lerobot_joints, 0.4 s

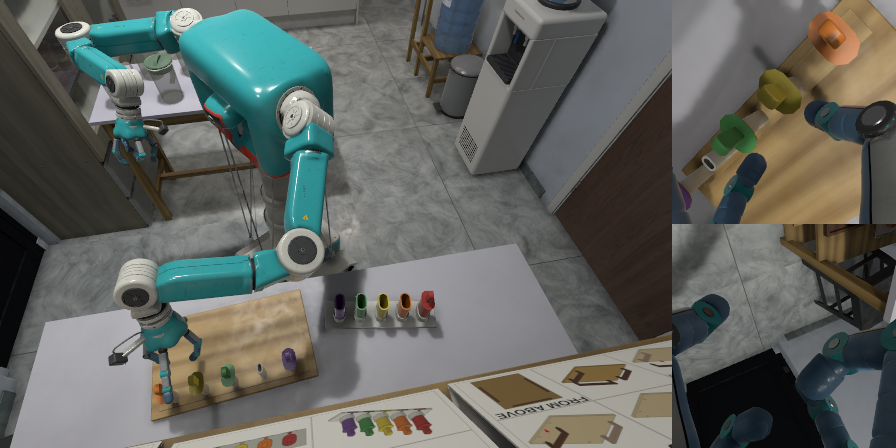R joints 78 51 -67 135 66 -85 97, 382 -109 993, 39 18 -90, 92 1 39, 57, tips 0 -50 123, 19 0 91, 0 20 123, -19 0 91. L joints 52 57 -34 84 -130 103 -6, 549 462 959, 17 32 -93, 88 -48 -1, 38, tips 0 26 123, 96 0 109, 0 -26 123, -96 0 109. Torso joints 451. Base. Camera 434 824 1732, -38 -43 -82, -75 66 0
{"right_j1.pos": 77.7, "right_j2.pos": 51.1, "right_j3.pos": -66.9, "right_j4.pos": 134.8, "right_j5.pos": 65.8, "right_j6.pos": -84.8, "right_j7.pos": 96.8, "right_grip.pos": 45, "right_thumb_x.pos": 0.0, "right_thumb_y.pos": -50.1, "right_thumb_z.pos": 123.0, "right_index_x.pos": 19.4, "right_index_y.pos": 0.0, "right_index_z.pos": 91.3, "right_middle_x.pos": 0.0, "right_middle_y.pos": 20.0, "right_middle_z.pos": 123.4, "right_ring_x.pos": -19.4, "right_ring_y.pos": 0.0, "right_ring_z.pos": 91.3, "left_j1.pos": 52.0, "left_j2.pos": 57.4, "left_j3.pos": -34.2, "left_j4.pos": 84.1, "left_j5.pos": -129.8, "left_j6.pos": 102.9, "left_j7.pos": -5.6, "left_grip.pos": 30, "left_thumb_x.pos": 0.0, "left_thumb_y.pos": 25.8, "left_thumb_z.pos": 123.0, "left_index_x.pos": 95.9, "left_index_y.pos": 0.0, "left_index_z.pos": 108.7, "left_middle_x.pos": 0.0, "left_middle_y.pos": -25.8, "left_middle_z.pos": 122.8, "left_ring_x.pos": -96.3, "left_ring_y.pos": 0.0, "left_ring_z.pos": 108.6, "t1.pos": 451.3, "forward.pos": 0.0, "left.pos": 0.0, "turn_left.pos": 0.0}

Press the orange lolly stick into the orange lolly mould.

{"right_j1.pos": 77.8, "right_j2.pos": 51.0, "right_j3.pos": -66.9, "right_j4.pos": 134.8, "right_j5.pos": 65.8, "right_j6.pos": -84.9, "right_j7.pos": 96.9, "right_grip.pos": 45, "right_thumb_x.pos": 0.0, "right_thumb_y.pos": -49.9, "right_thumb_z.pos": 123.0, "right_index_x.pos": 19.5, "right_index_y.pos": 0.0, "right_index_z.pos": 91.3, "right_middle_x.pos": 0.0, "right_middle_y.pos": 20.0, "right_middle_z.pos": 123.3, "right_ring_x.pos": -19.5, "right_ring_y.pos": 0.0, "right_ring_z.pos": 91.3, "left_j1.pos": 62.1, "left_j2.pos": 46.5, "left_j3.pos": -39.9, "left_j4.pos": 64.1, "left_j5.pos": -134.5, "left_j6.pos": 97.6, "left_j7.pos": -8.9, "left_grip.pos": 30, "left_thumb_x.pos": 0.0, "left_thumb_y.pos": 26.0, "left_thumb_z.pos": 122.6, "left_index_x.pos": 95.6, "left_index_y.pos": 0.0, "left_index_z.pos": 109.1, "left_middle_x.pos": 0.0, "left_middle_y.pos": -25.9, "left_middle_z.pos": 122.7, "left_ring_x.pos": -95.7, "left_ring_y.pos": 0.0, "left_ring_z.pos": 108.9, "t1.pos": 451.3, "forward.pos": 0.0, "left.pos": 0.0, "turn_left.pos": 0.0}
